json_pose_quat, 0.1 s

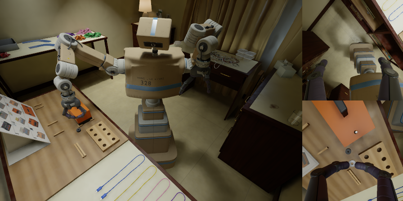R 334 -479 921, 2 0 -100, -8 100 0, 11, tips 0 -15 130, 0 12 131. L 370 173 1114, 0 0 -100, 0 -100 0, 126, tips 0 75 146, 0 -74 147. Base. Camera 965 -116 1556, -77 8 -64, 9 100 2
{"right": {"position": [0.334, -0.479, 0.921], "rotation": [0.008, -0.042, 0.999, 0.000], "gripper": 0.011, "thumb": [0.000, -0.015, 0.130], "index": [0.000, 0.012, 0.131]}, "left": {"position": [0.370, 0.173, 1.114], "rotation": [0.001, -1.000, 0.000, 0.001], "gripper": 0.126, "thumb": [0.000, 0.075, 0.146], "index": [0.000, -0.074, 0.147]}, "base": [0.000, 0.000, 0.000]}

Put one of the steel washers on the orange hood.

{"right": {"position": [0.293, -0.478, 0.943], "rotation": [0.003, -0.069, 0.998, 0.001], "gripper": 0.000, "thumb": [0.000, -0.013, 0.129], "index": [0.000, 0.008, 0.129]}, "left": {"position": [0.371, 0.173, 1.114]}}
